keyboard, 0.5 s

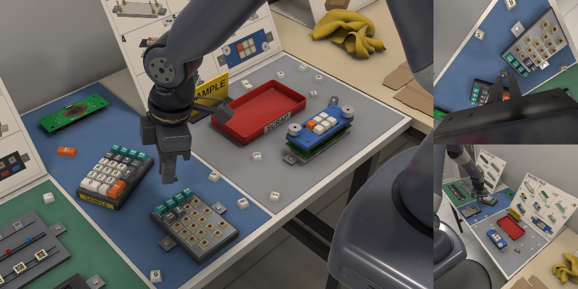R -87 608 620, -11 99 -3, 27 0 -96, 15. Base. Camera 1477, 0 66 75, 100 0 0

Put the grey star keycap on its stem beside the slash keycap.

> d27 f2 s41 q23 x5
